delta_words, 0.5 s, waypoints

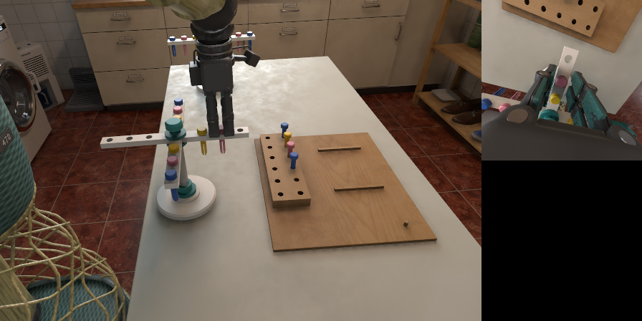R -50 368 596, 1 100 0, 10 0 -99, 30. Base. Camera 573, -2 62 79, 100 2 0

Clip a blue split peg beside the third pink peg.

R right 3 up 20 away 2 tipaway 0 open 1 B501500500
